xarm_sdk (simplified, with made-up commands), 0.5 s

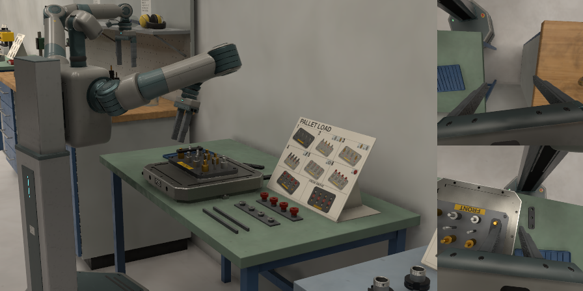R 359 -224 162, -31 4 -95, 14 99 0, 48. L 540 468 394, 0 0 -100, 0 100 0, 128. Base. Camera -981 -2135 703, 61 75 -24, 78 -63 0
right.set_servo_cartesian([359.0, -223.6, 161.6, -179.8, -18.3, 171.8])
right.set_gripper_position(320)
left.set_servo_cartesian([540.1, 468.0, 394.0, -180.0, -0.1, -180.0])
left.set_gripper_position(850)
base.move(0.0, 0.0, 0.0)

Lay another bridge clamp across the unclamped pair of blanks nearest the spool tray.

right.set_servo_cartesian([314.1, -119.7, 91.4, -179.9, -26.3, 177.4])
left.set_servo_cartesian([540.5, 468.7, 393.3, -179.9, 0.0, -180.0])
base.move(0.0, 0.1, 0.0)
